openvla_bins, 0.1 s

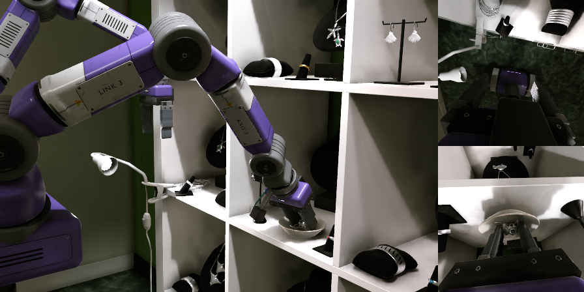R 194 173 1070, 43 69 58, -72 -13 68, 35. L -166 -39 1233, -1 98 18, 58 15 -80, 94. Camera 391, 1 -98 -18

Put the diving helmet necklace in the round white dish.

128 129 128 128 128 128 134 128 128 128 128 128 128 255
